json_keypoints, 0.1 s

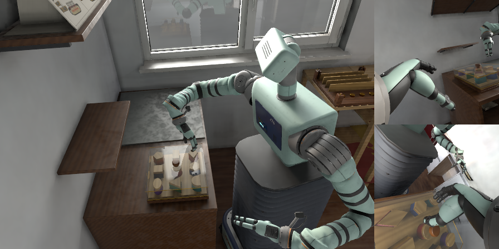R 386 -170 178, 1 0 -100, -29 96 0, 48, tips 13 9 104, 20 69 105, 6 69 106. L 308 248 163, 27 -74 -62, -84 14 -53, 81, tips 13 10 103, 18 -89 104, 3 -90 105. Base. Camera 610 668 1005, -20 -75 -63, -95 30 -6
{"right": {"points": [384.5, -169.8, 298.2, 395.7, -202.3, 178.3, 376.2, -137.1, 178.1], "thumb": [12.9, 8.6, 104.5], "index": [19.7, 69.3, 105.3], "middle": [5.5, 69.3, 105.5]}, "left": {"points": [275.8, 337.0, 237.1, 265.9, 255.0, 136.6, 350.1, 241.2, 189.9], "thumb": [12.8, 10.3, 103.3], "index": [17.8, -89.0, 104.3], "middle": [3.4, -89.5, 105.2]}, "base": [0.0, 0.0, 0.000]}

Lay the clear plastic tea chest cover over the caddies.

{"right": {"points": [365.8, -173.6, 303.2, 375.7, -206.0, 183.1, 356.1, -140.8, 183.2], "thumb": [13.0, 8.8, 104.5], "middle": [5.5, 69.4, 105.5]}, "left": {"points": [276.1, 337.0, 237.4, 266.2, 255.1, 136.7, 350.4, 241.2, 190.0]}, "base": [0.0, 0.1, 0.000]}
